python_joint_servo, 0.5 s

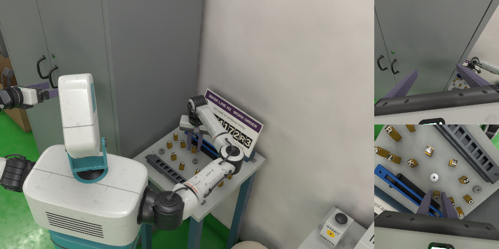R joints 82 31 -85 69 -96 89 -145, 572 -218 31, 0 0 -100, -5 100 0, 30. L joints 31 72 30 142 93 -82 -126, 392 256 404, 85 -38 -37, -26 -90 34, 128. Torso joints 360. Base. Camera -614 -406 1405, 68 13 -72, 24 -97 5
right.servo_j([1.438, 0.545, -1.487, 1.208, -1.683, 1.547, -2.536])
right.gripper.move(0.030)
left.servo_j([0.542, 1.265, 0.518, 2.480, 1.615, -1.427, -2.207])
left.gripper.move(0.128)
torso.move(0.360)
base.move(0.000, 0.000, 0.000)

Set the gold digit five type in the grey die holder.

right.servo_j([1.434, 0.546, -1.488, 1.208, -1.686, 1.542, -2.536])
right.gripper.move(0.000)
